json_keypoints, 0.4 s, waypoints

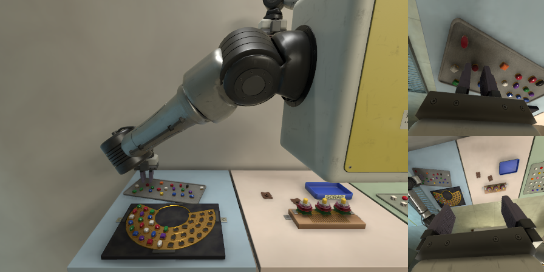R 525 45 569, 0 0 -100, 0 -100 0, 94. L 517 545 39, 0 0 -100, 3 -100 0, 21. Camera -340 317 456, 97 -2 -25, -2 -100 1
{"right": {"points": [525.3, 45.3, 688.6, 525.3, 102.4, 568.6, 525.3, -11.6, 568.6]}, "left": {"points": [516.6, 545.4, 158.9, 517.4, 524.8, 38.9, 516.3, 566.1, 39.0]}}

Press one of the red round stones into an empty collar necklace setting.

{"right": {"points": [525.2, 45.6, 688.6, 525.3, 102.6, 568.6, 525.3, -11.4, 568.6]}, "left": {"points": [516.6, 545.5, 150.9, 517.3, 524.9, 30.9, 516.2, 566.2, 31.0]}}
